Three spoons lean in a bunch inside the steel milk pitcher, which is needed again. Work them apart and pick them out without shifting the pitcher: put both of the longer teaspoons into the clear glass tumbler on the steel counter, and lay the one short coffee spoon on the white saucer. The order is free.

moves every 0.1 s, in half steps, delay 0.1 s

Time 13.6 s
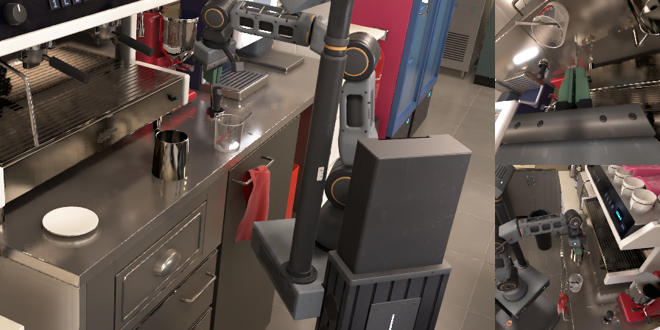C527 R496653672496596527433517428002e578614628

R528504535500494500500
R513502517
R504500505
R500500500
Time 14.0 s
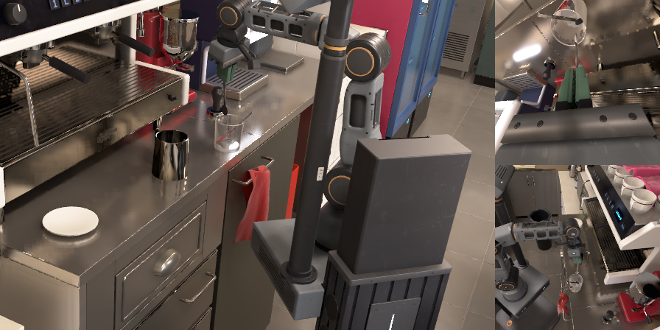C527 R501653678495596526436517425002e580614627

hold
R500502500
R500516500
R500536500
R500558500
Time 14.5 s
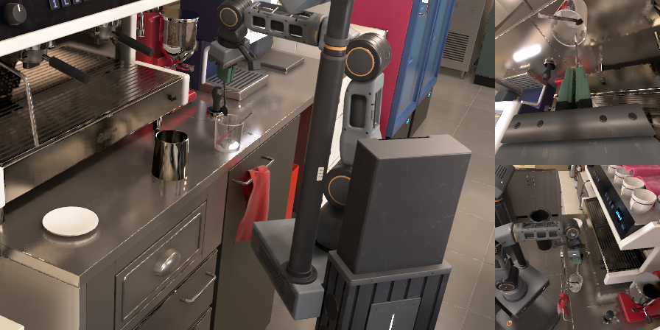C527 R501656678495596527436517425002e580614627

R500570500
R500566500
R501552502
R500540500
